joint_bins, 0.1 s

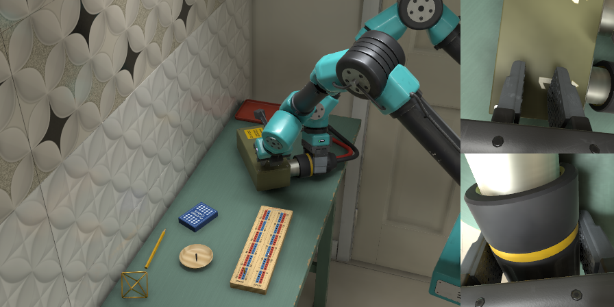R joints -20 51 102 -1 37 -22, 575 -10 35, -16 27 -95, 68 -67 -31, 70. L joints -11 42 104 9 8 134, 675 98 96, 41 -41 -81, -70 -71 0, 26. Camera 3 1368 1106, 44 -70 -57, -86 -52 -2

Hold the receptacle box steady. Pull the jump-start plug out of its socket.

126 126 139 100 118 155 162 128 128 128 128 128 128 71
